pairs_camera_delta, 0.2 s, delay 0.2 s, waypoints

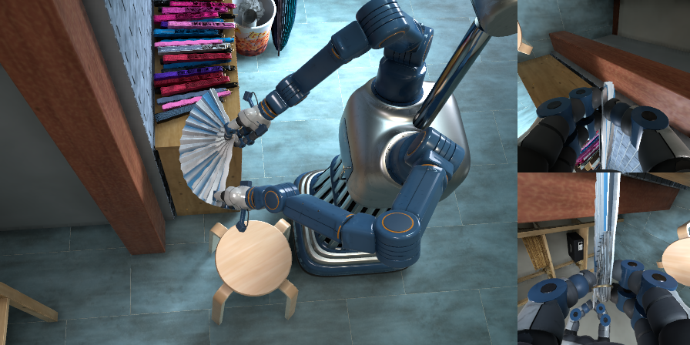R -68 -103 1539, -73 53 43, 60 18 78, 12, tips 0 -20 115, 16 15 116, -15 15 116. L -98 71 1496, -71 4 70, -70 -19 -69, 0, tips 0 11 114, 15 -10 116, -15 -11 116. Camera 2392, 4 -39 -92

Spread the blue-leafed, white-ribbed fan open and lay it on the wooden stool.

R: position x=-1 y=-1 z=+0 rotation rx=-0.3 ry=-0.4 rz=+0.3 grip=+2 thumb thumb_x=+0 thumb_y=-1 thumb_z=+0 index index_x=+0 index_y=+1 index_z=+0 middle middle_x=+0 middle_y=+1 middle_z=+0 | L: position x=+0 y=+0 z=+0 rotation rx=+0.2 ry=-0.1 rz=+0.2 thumb thumb_x=+0 thumb_y=-6 thumb_z=-4 index index_x=+0 index_y=+5 index_z=-3 middle middle_x=-1 middle_y=+6 middle_z=-3
